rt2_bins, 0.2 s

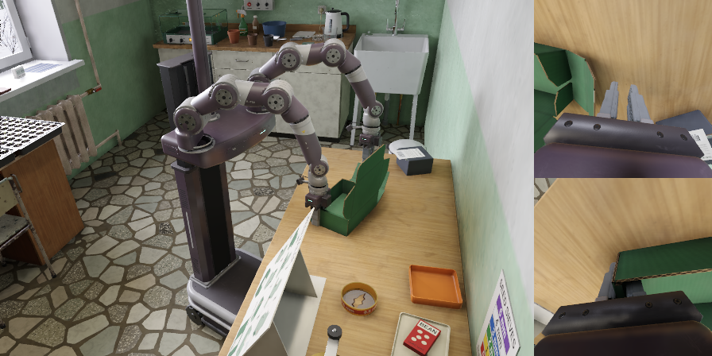R 455 -17 18, 4 -6 -100, 4 100 -6, 15. L 464 366 85, 5 -16 -99, 4 99 -16, 20. Base. Camera 1059 -1065 947, -53 67 -52, 80 60 -5

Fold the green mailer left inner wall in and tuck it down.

0 128 128 128 128 128 128 228 128 128 128 128 128 128 200 128 128 128
